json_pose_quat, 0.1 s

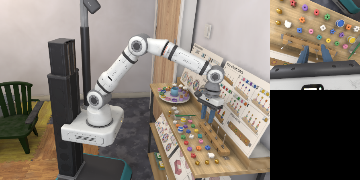R 663 -105 121, -2 -2 -100, -68 74 0, 34. Base. Camera 473 -1038 655, -16 90 -41, 98 18 2
{"arm": {"position": [0.663, -0.105, 0.121], "rotation": [0.011, 0.364, -0.931, 0.005], "gripper": 0.034}, "base": [0.000, 0.000, 0.000]}

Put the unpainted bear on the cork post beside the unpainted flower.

{"arm": {"position": [0.674, -0.167, 0.099], "rotation": [0.030, 0.226, -0.974, 0.005]}}
